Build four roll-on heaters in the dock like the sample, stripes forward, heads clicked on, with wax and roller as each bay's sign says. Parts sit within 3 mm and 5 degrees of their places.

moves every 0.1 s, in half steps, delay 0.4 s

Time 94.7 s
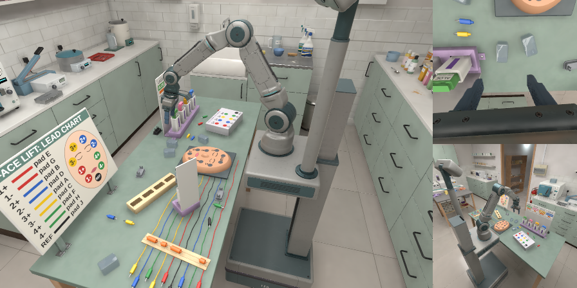C535 R436665532482598503482500402072e520558521

R423556390500492500500
R419558398500494500500e421572462
R422564412498494500500e427576466
R432564430498494502500e435576468
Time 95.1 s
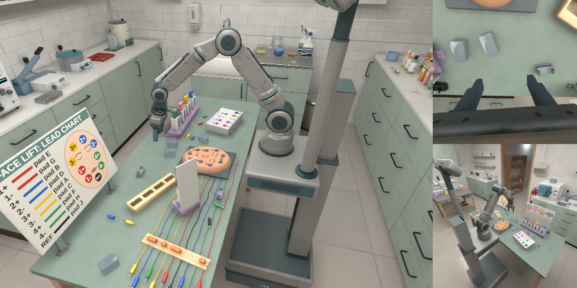C535 R425674506483598502488500401072e509563511

R453556453
R471544475500498502500
R488524494
hold
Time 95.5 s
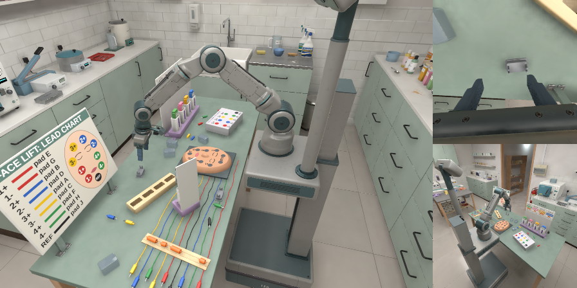C535 R410686487484599501492500400072e493577503

hold
hold
R500500502
hold
